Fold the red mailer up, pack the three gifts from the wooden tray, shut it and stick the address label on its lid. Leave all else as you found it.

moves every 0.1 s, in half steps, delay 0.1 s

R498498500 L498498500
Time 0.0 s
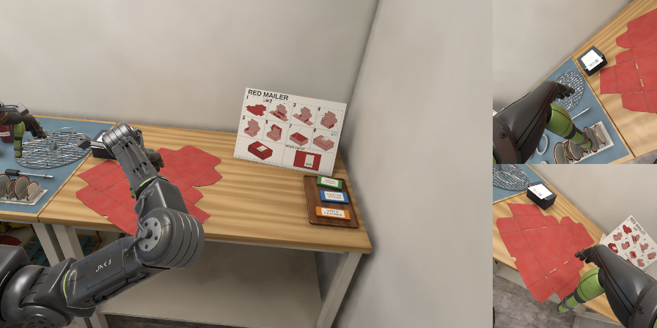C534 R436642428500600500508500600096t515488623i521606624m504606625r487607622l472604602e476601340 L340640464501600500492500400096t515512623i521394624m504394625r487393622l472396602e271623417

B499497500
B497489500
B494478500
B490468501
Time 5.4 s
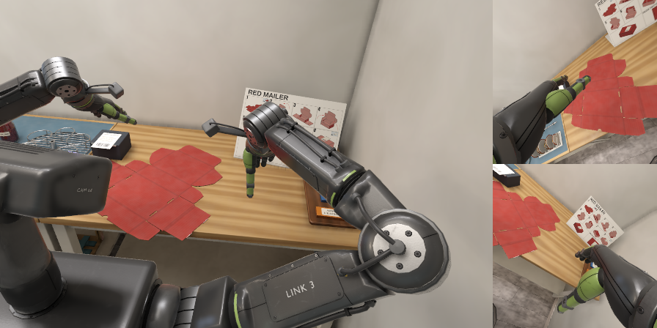C534 R512612400500600499507501600096t515488623i521606624m504606625r487607622l472604602e552571313 L415610436501600500493500400039t571410582i527359600m504354609r484364606l464385595e347593388

Lt493496499i500498497l499497496
Rt505503501i500503499 Li500499498l498495494
Rt534524502i501513494m500508499r500503499 Lm500499499
Rt557554489i503522488m500522494r499512496l498504497
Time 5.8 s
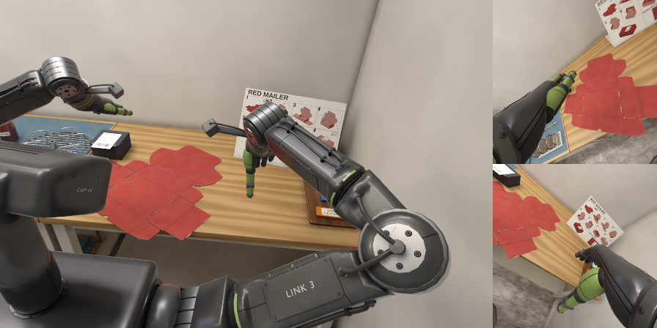C534 R512612400500600499507501600096t516489623i521606624m504606625r487607622l472604602e552570313 L415610436501600500493500400030t557397575i527357597m505347602r483355598l461381590e347593388

Rt553580469i505532477m500535486r497525488l494507495 Lt501500500
Rt516588454i504526479m500532484r496528484l491513489 Ll500501500
Rt485567461i503515486m501521486r497519486l490516486
Rm501512489r498510491l494511489
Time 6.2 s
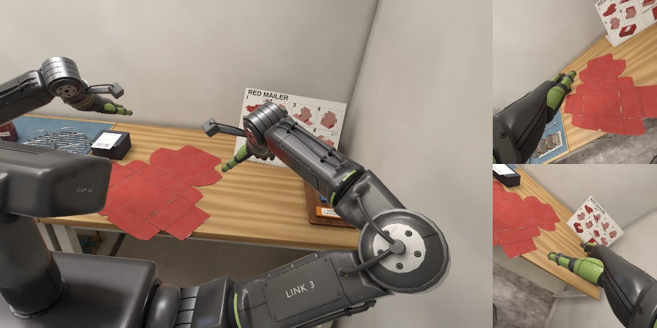C534 R512612400500600499507501600057t581567596i525638604m504641613r485631611l467609599e552570313 L415610436501600500493500400030t557397575i527357597m505346602r483355597l460379587e347593388

Ri501503496m500507493r499507493 Lt498499500l500497496
Rt493504498i500502497r499506493l499503496
Ri500501498l498505494 Ll499496495
R505498497500502500500 Lt501500500
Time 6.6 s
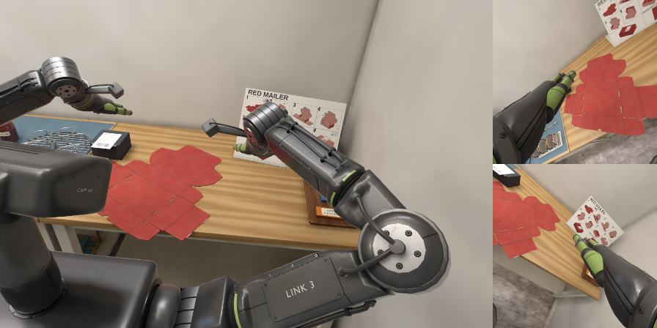C534 R512612400500600499507501600030t557603575i527643597m504653602r483643600l462618591e552570313 L415610436501600500493500400030t556396575i527357597m505346602r483355597l461380589e346593388

R517498495500508502500r500501499
R530500491501512504500
R543502487501516506500l500499500 L499498496t499500500
R551506484501520508500 Lt498499500
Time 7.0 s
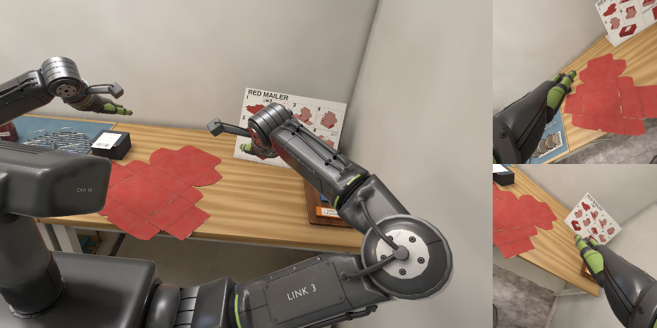C534 R515613400498600500512500599030t556604574i527643597m504653602r483645597l460622587e554573311 L415610436501600500493500400030t557397574i527357597m505346602r483355597l460380588e347593388

R558512481500524510500
R562520480498526512500l500503496 Lt500499500
R562528480498526514500e534568481 Lt500500499
R560536482497526516500e537580488 Lt501500500
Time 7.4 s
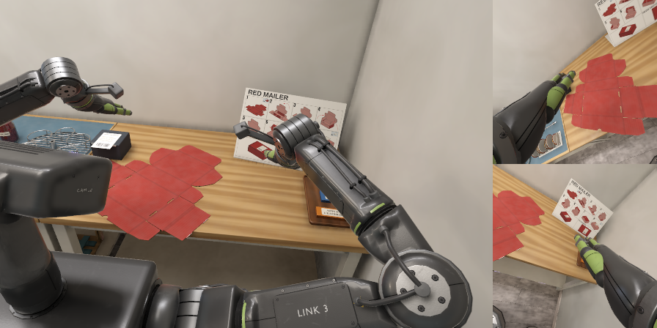C534 R528616396490600500529503596030t556604574i527643597m504653602r483645597l461619590e560582306 L415610436501600500493500400030t556396574i527357597m505346602r483355597l460380588e346593388

R553548485495526515500l499503496e533582496
R542556491491524517500e529582507
R526566500490520521500e527594523
R508570514490516521500e522594538 Lt498499500
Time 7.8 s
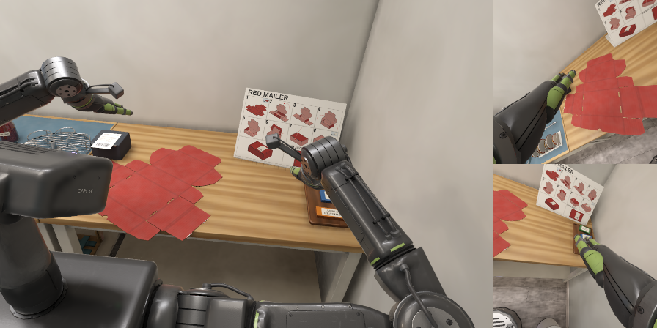C534 R539626394477597500546511588030t556604574i527643597m504653602r483645597l461620589e567601305 L415610435501600500493500400030t557397574i527357597m505346602r483355597l460379588e346593388

R487574528488508520500e517590556
R466576543488500520500e510592573
R446574554489492518500e499586587 Lt501500500
R427568561489486514500e488572597
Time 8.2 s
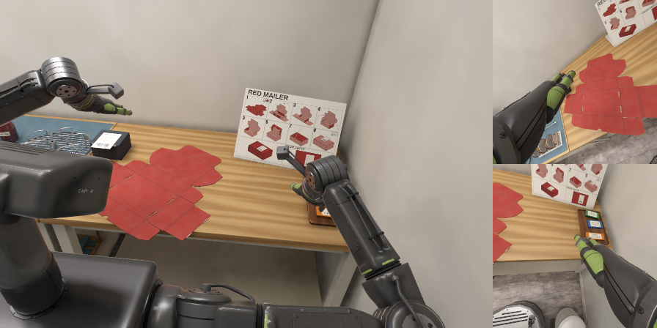C534 R536642400461592494548526584030t556604574i527643597m504653602r483645597l461620588e571621316 L415610435501600500493500400029t555396574i527357597m505346602r483355597l460379588e346593388

R410560562490482510500e479556602
R399554560490478509500e470544602 Lt499500500
R391546557491474503500e462528605
R388540550492474497500e456516602
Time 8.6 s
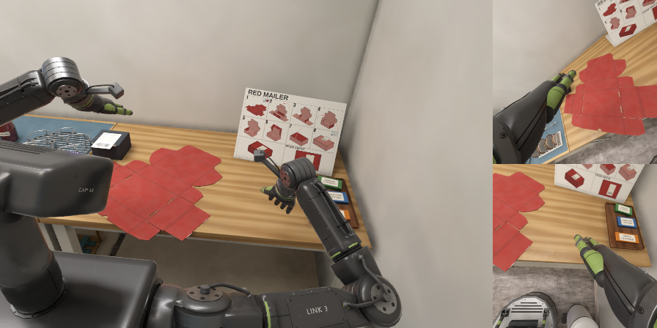C534 R518656413455587481534537587030t556604574i527643597m504653602r483645597l461620588e566634338 L415610436501600500493500400030t557397574i527357597m505346602r483355597l460379588e346593388

R389532542495474491500e451502597
R393526535496474487500e446496592 Lt499499500
R400520528498476486500e441488587 Lt501500500
R409518521501478484500e443480575
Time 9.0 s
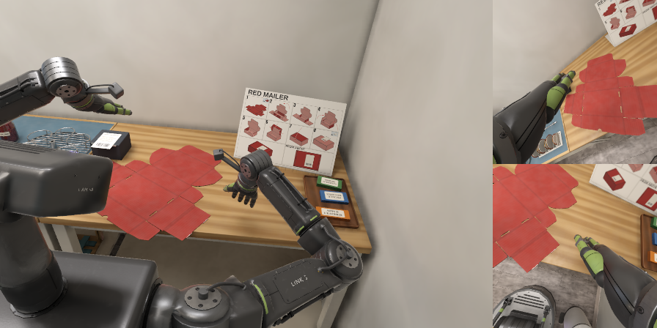C534 R494664422465588468518540590030t556604574i527643597m504653602r483645597l461621588e555635360 L415610436501600500493500400030t556396574i527357597m505346602r483355597l460379588e346593388

R420514517501480482500e444476566 Lt500500501
R431510513503482480500e448472556 Lt501500500
R441506510505484483500e452472547 Lt499500500
R454504506505486485500e459476536 Lt498499500
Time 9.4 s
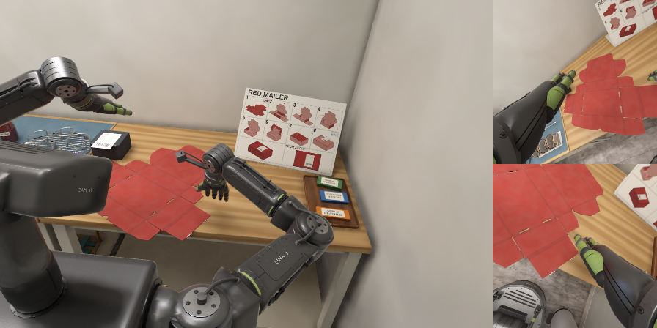C534 R477668427483592464509538592030t556604574i527643597m504653602r483645597l461621588e543630374 L415610436501600500493500400030t557396574i527357597m505346602r483355597l460379588e346593387

R465502504504488487500e465480528 Lt499500500
R475502504504492489500e470488521
R484500501503496492500e482492513
R490500500501498496500
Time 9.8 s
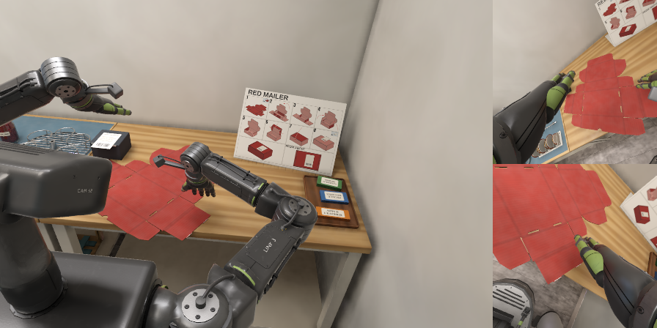C534 R470669428496594465505535594030t556604574i527643597m504653602r483645597l461621588e536626381 L415610436501600500493500400030t555396574i527357597m505346602r483355597l460379588e346593388

hold
R500494498
hold
hold
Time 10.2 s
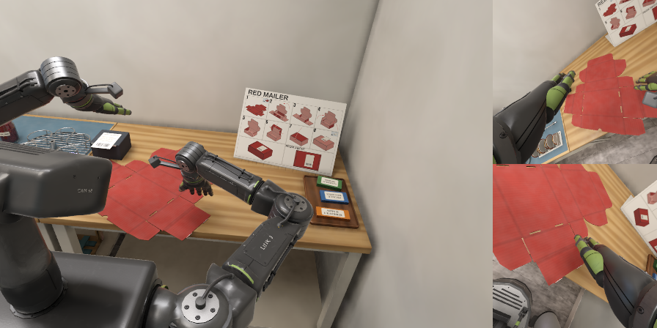C534 R468669429499594466505535594030t556604574i527643597m504653602r483645597l460621588e534625382 L415610436501600500493500400030t556396574i527357597m505346602r483355597l460379588e346593387

hold
Ll500501500
hold
R501496496
Ll499496495
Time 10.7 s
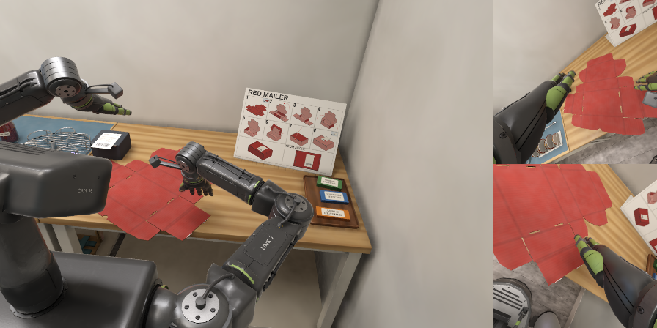C534 R469669428498594465505535594030t556604574i527643597m504653602r483645597l460621588e534625382 L415610436501600500493500400030t556396574i527357597m505346602r483355597l461381590e346593387

hold
hold
R503512505 L497510508
R506524511l500499500 L491526519
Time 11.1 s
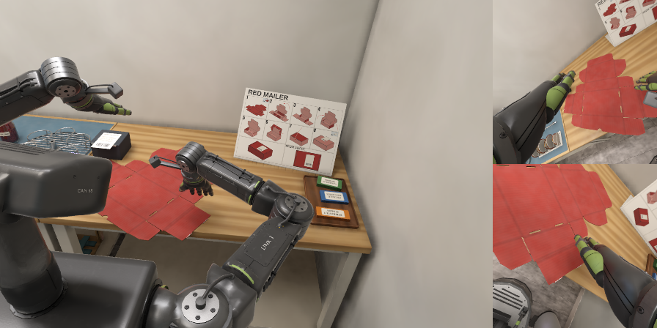C534 R469669428498594466505534594030t556604574i527643597m504653602r483645597l460621588e534625382 L415610436501600500493500400030t556396574i527357597m505346602r483355597l460379588e346593387

R510532514502500500500 L484548532500498500500
R510532514 L480566543
R507520507l499504495 L479574549500498500500
R502506502 L477576553498496500500e491536507
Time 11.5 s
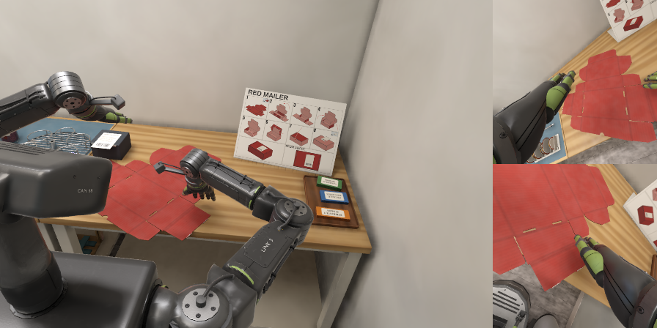C534 R471676432498594466504534594030t556604574i527643597m504653602r483645597l461618591e535629381 L412622444501600499494500400030t556396574i527357597m505346602r483355597l460379588e344599389

L475576553
L475576551500498500500l500498497
L477578551
L479576553500498502500
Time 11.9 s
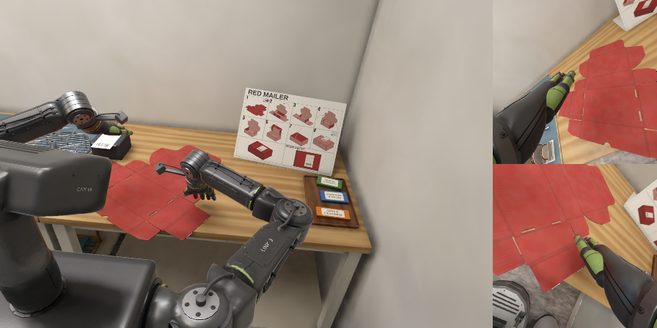C534 R471676432498594466505534594030t556604574i527643597m504653602r483645597l460621588e535629381 L406639456501600498496498400030t556396574i527357597m505346602r483355597l461379588e343608390

L479576553500496502500
L477576553
L477576553502498500500e514532511
L477576553
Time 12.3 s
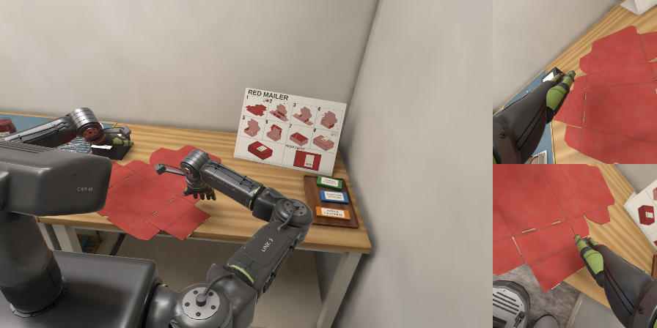C534 R471676432498594466505534594030t556604574i527643597m504653602r483645597l460621588e535629381 L401657468500600497499497400030t556396574i527357597m505346602r483355597l461379588e344617392

L477576553500496500500
L477576551
L479572551
L480566547502498500500
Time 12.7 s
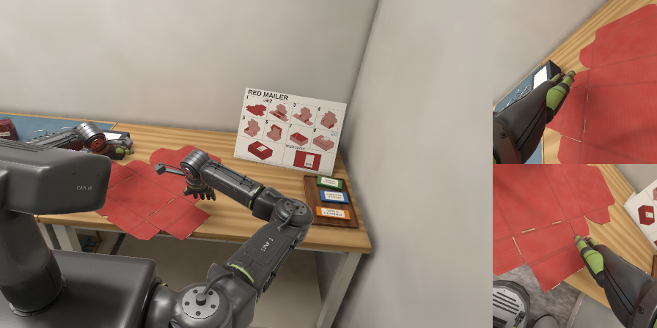C534 R471676432498594466505534594030t556604574i527643597m504653602r483645597l460621588e535629381 L396674480500600496500496400030t556396574i527357597m505346602r483355597l461379588e349624395

L486550536
L492532525502498500500
L496512511
hold
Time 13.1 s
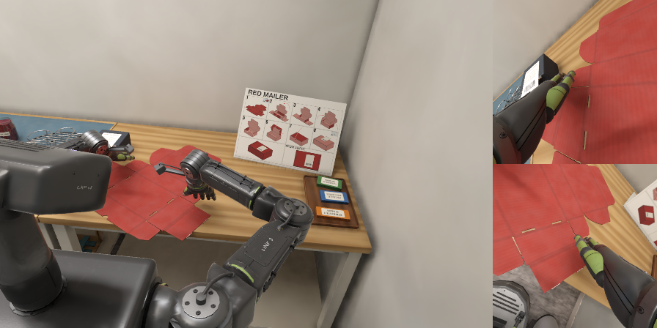C534 R471676432498594466505534594030t556604574i527643597m504653602r483645597l460621588e535629381 L393685488500600496502496400030t556396574i527357597m505346602r483355597l461379588e357630397

L500496498
hold
hold
R500506498 L500506498
R500516498l500499500 L501516496
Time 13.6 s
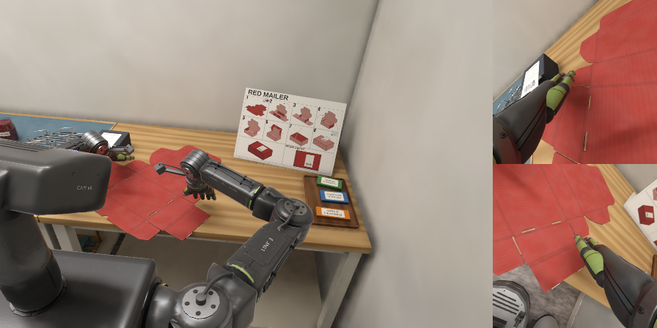C534 R471676432498594466505534594030t556604574i527643597m504653602r483645597l460621588e535629381 L393685488500600497502497400030t556396574i527357597m505346602r483355597l461379588e357631397

R500526498 L499526496
R500532498500498500500 L499532496
R499530496l499504495 L499528496
R497524495 L499522494e502506500
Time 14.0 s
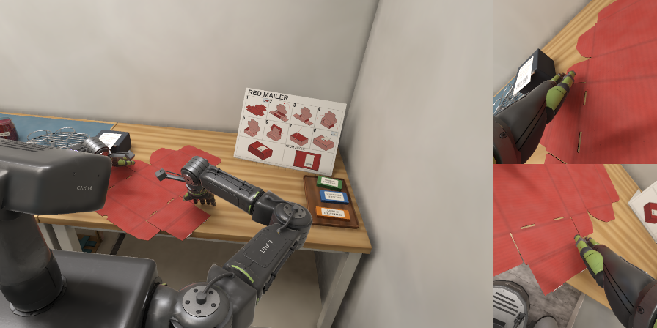C534 R471683432498594466504534594030t556604574i527643597m504653602r483645597l461618591e535631381 L393691488500600496502496400030t556396574i527357597m505346602r483355597l461379588e358633397

R497514495 L497516493
R499514494 L497512493m500501501
R500512498496500499500m502498503 Lm500503503
Rm502497504 L498510498i500501502
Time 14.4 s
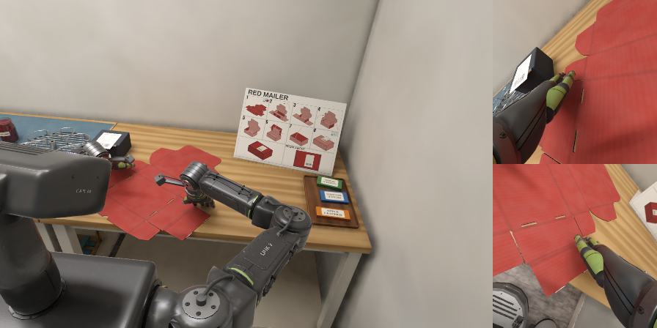C534 R470685431499595468504532595031t556604574i527643597m503656599r483645597l460621588e535633380 L393693487500600498502498400032t556396574i527356595m505344599r483354596l461379588e357634397

Rm502496505 Lm500504505r499502502
Li500502503
L497508495r499502503
R497506493m502495506 L495506491m500505506
R496504487m502494507 L492504486i500502502
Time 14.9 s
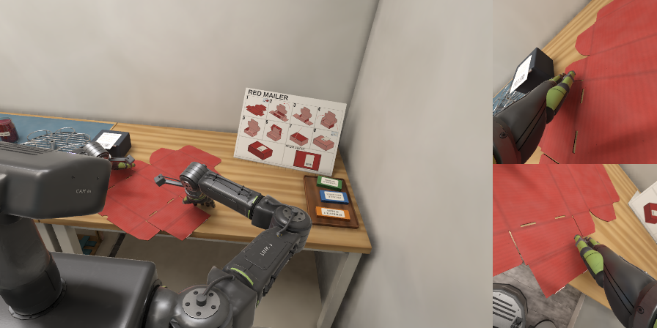C534 R470685432499595469504531595031t556604574i527643597m504656599r483645597l460621588e535634380 L393693488500600499502499400031t556396574i527356596m505344599r482354596l461379588e357634397

R495502483 L488502478
R500500478m502493508 L486498465492500499500m499505506r500503503l500501500
R510498475492496501500m502492509 L486496451488502500500m499505506r500503503
R522498477494496501500m501492509 L488494441486504500500
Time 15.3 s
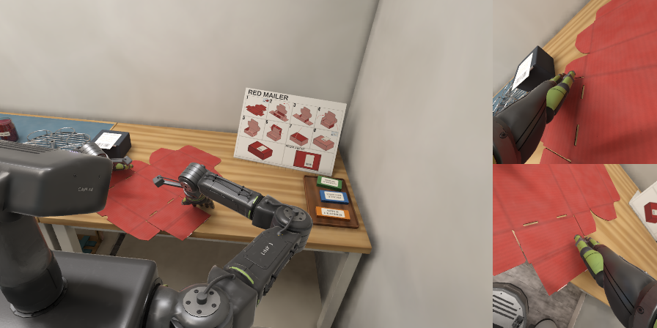C534 R470685430499595469504531595031t556604574i527643597m505656599r483645597l460621588e535634380 L391692484500600498501498400030t556396574i527356597m505345601r482355598l461379588e352634395

R534500481494496501500m500492509 L493494434486508500500m499505505r500501501l499496495
R541504485494494499500m498493507e528496478 L496494430484508499500m499504504
R543504485496494499500e528490478 L496494428484508501500i500500499m500505504r500500499
R543504485496496499500e528496476 L498494429484508501500m500506506
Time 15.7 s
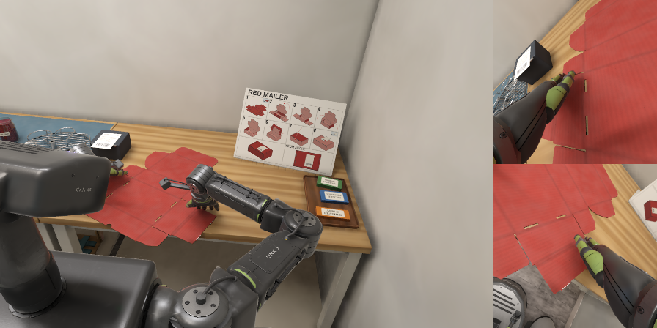C534 R476684427500595468500532595029t556604574i527643597m508653603r483645597l460621588e541633376 L389690472500600492496492400030t556396574i527357598m503346601r482356599l461380589e342632390

R541504485494496501500m496495505e526500476 L498494427484510501500i500499499m501506506
R539504484494496501500m495495505 L498494427484510501500m501505506r501501501
R539504486494496499500 L501494425486508500500m502505506r501499500e469486479
R537504486494496499500m495495505 L501496425486508500500m502506507
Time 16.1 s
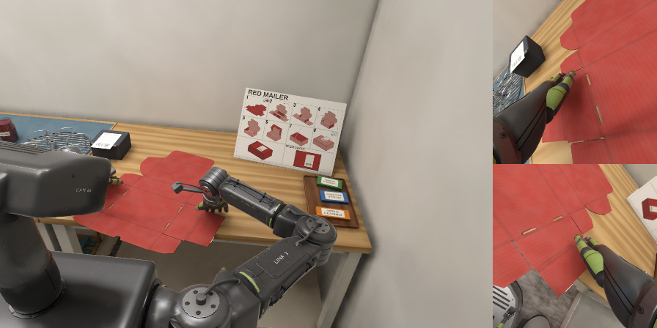C534 R484684424501595468496532595029t556604574i527643597m507651604r483645597l460621588e547632370 L389688457498599484490484402030t556396574i527356596m503346601r482356598l461379588e334631385

R535504486494496499500m495496505 L500498427487510502500r500499499
R533504485m496496504 L504500430490510500500
R529504487496498499500m496497503 L503502434492508501500m501507507
R526504488496496499500m497497503 L502502440492506501500
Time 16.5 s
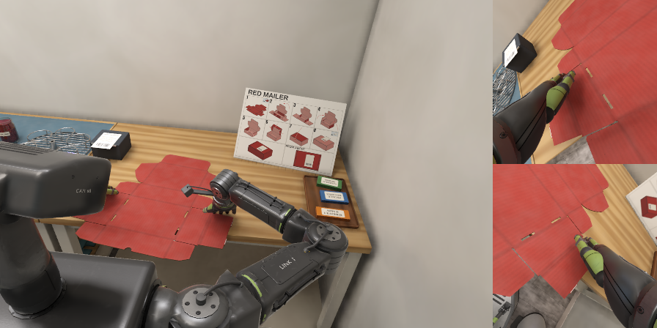C534 R491684422503595468493532594029t556604574i527643597m504652603r483645597l460621588e552631365 L389687442497598480483479404030t556396574i527356597m504346601r483356598l461379588e327629380

R522504490l500499500 L503504448492506501500m502507507
R518504491m499498503 L502504454494506501500m502507508
R514504492494498499500 L502504464
R509502493l499504495 L502506474494502501500
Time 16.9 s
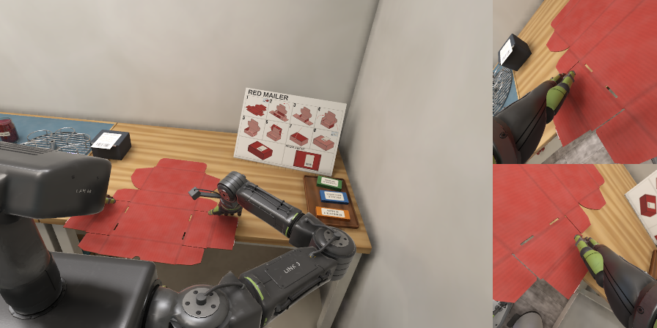C534 R495684421503595468490532594030t556604574i527643597m503653602r483645597l461619590e555631362 L390687432495598479479479405030t556396574i527356597m504347602r483355597l461379588e323629375

R507502495m499497503 L501506484
R505504497
hold
Rm498496504
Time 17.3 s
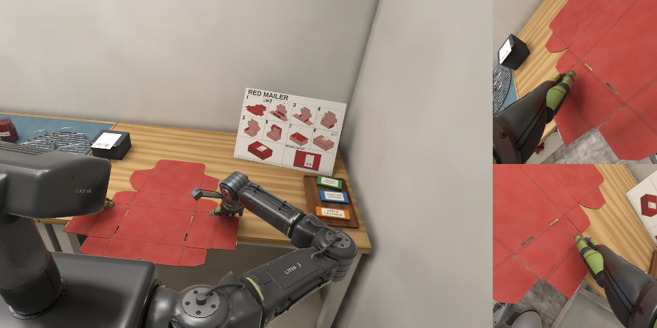C534 R497684421504594467489533594030t556604574i527643597m504654601r483645597l460620588e555631361 L390687430495598479479479405030t556396574i527356597m504346602r483355597l461379588e322629374

R503502496 L499504494
R502494498m499495505 L501496496
R502484500 L500486500
R503470507498500500500m499496504 L504474501496502501500l500501500
R506460513502498502500m500499501l500502497 L509464497496504501500m500505504
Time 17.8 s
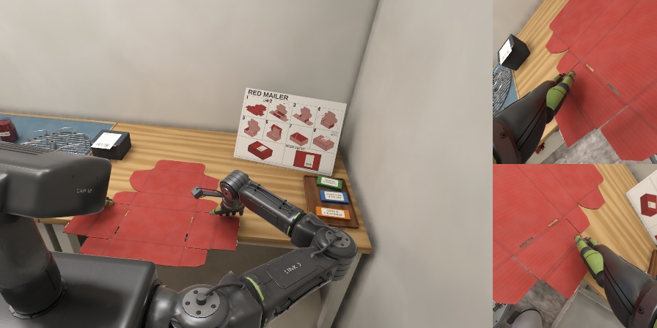C534 R497683421504594466490534594028t556604574i527643597m503651604r483645597l460621588e555631362 L390685430495597478479478405028t556396574i527356597m505350606r483355597l461379588e322628375

R514464515508490503500m501503497 L524464478496510501500m499498497e508478512
R524476516514482502500 L540474456496514501500m499494493l499496495e514486515
R529488519519476505500m501503497 L553486436495518503500m499493493e515492517
R532494524521472506500 L561492427493522503500
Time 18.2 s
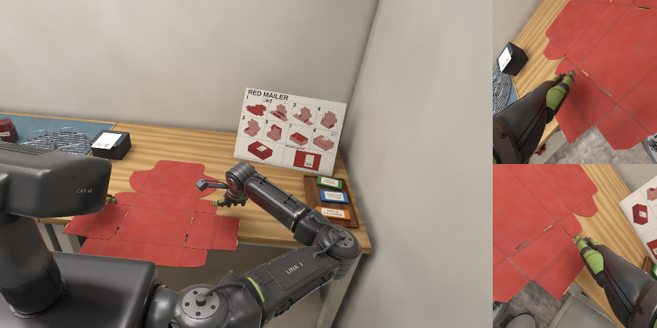C534 R500677424505596472482529594029t556604574i527643597m504652603r483645597l461620588e556629360 L395679425493597476473475407028t556396574i527356597m505351606r483355597l461381590e324625377

R534500526521472506500 L564496424493524503500
R533502532523472508500 L564494424494524501500
R531512546523472510500 L562496423494522501500
R528522560523472510500 L557498427493520503500
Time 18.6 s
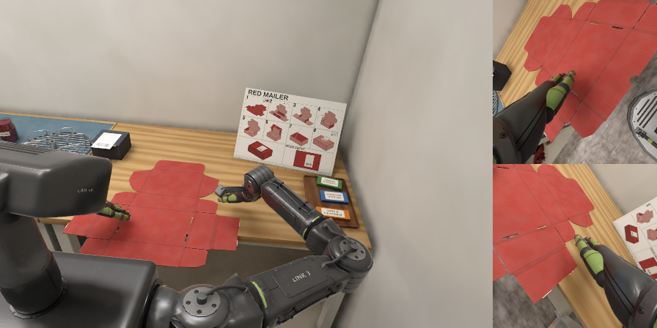C534 R507677431504599488461512591029t556604574i527643597m504653602r483645597l461620588e560630354 L408678409486596474458470414030t556396574i527356597m504347602r483355597l461379588e329625382

R524532573522474512500 L545506441493516503500
R523538581522474512500 L531514459496512501500
R520542587522474512500e464536545 L516522478498508500500
R518540584520474512500 L503524492
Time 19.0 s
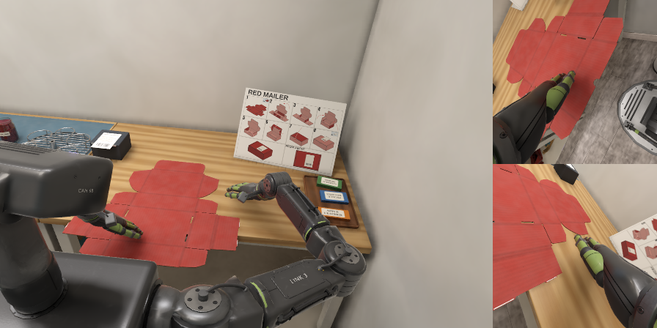C534 R512684448495600504443494582030t556604574i527643597m504653602r483645597l461620588e557636357 L418679396481594472448466422030t556396574i527356597m504347602r483355597l461379588e337626388

R514532571519478509500 L498522498
R509526552515484507500 L496518497
R499522530510492504500 L498514498
R484520511 L498510498
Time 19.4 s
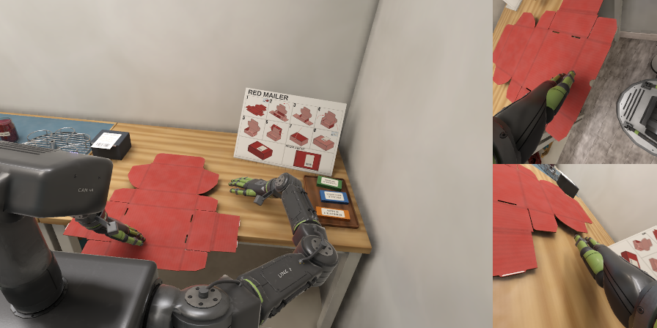C534 R514691464485598514431479569030t556604574i527643597m504653602r483645597l461621588e547644367 L419684396481594473447467422030t556396574i527356597m505347602r483355597l461379588e338629388

R467522504504500501500
R453524502
R443516502 L498500500
R439506504
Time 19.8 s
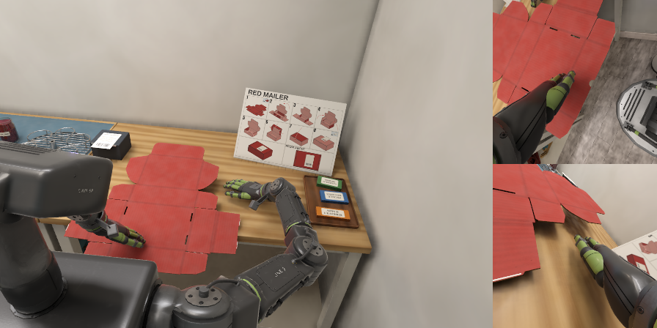C534 R508697466483597517431476568030t556604574i527643597m504653602r483645597l461621588e543648369 L419686395481594473447467422030t556396574i527356597m504346601r483355597l461379588e338630388

R439502502500498500500e486496512 L498498500m500501502
R443498502 L498494498
R457496501 L500482498
R472496499 L502470502498498500500m499502502
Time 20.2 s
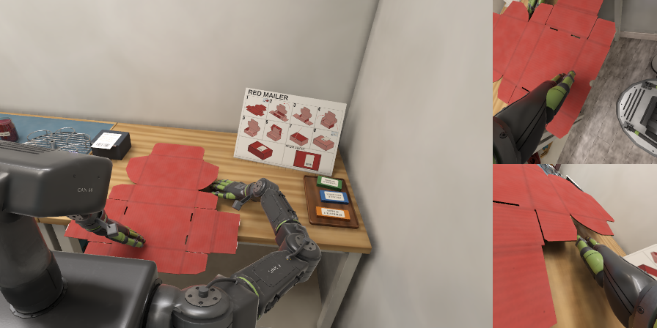C534 R495698467483597517430476568030t556604574i527643597m504653602r483645597l461621588e540648372 L419685396481594473447467422030t556396574i527356597m505346602r483355597l461379588e338630388

Rt499500500 L509464516498492500500m499500499e512474510
L517466531500484500500m500499499
R500498498 L528476549502476500500
Rt501500500 L534488561500470500500
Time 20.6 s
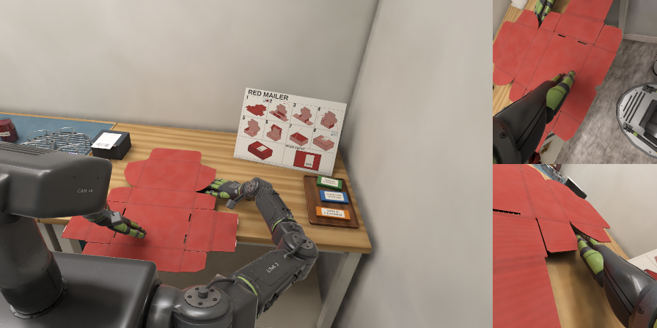C534 R492698467483597516430476568029t555604574i527643597m504653602r483645597l461621588e539648373 L421679399483594471451466419030t556396574i527356597m504347602r483355597l461379588e340625390

Rt501500500i500500501 L531502554500474500500
L520514536502482500500l500501500
L508524514502490500500
Ri500499500 L500530498
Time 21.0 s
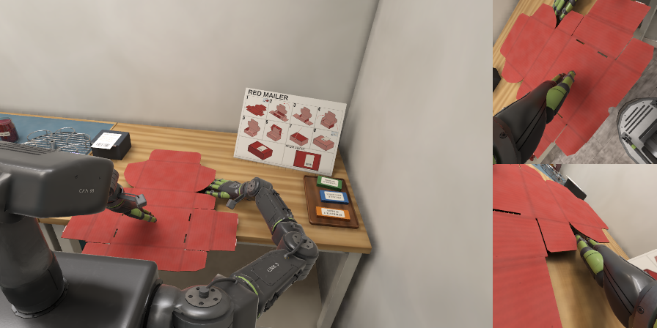C534 R492698467483597517430476568030t556604574i527644597m504653602r483645597l461621588e539648373 L428679410488594468467466412030t556396574i527356597m504346602r483355597l461379588e348626394

Ri500500499 L499532492m500503503l499496495
Ri500499501 L498534487m500503503
Ri500502498 L496534489m501503503
Ri501503497 L495530491
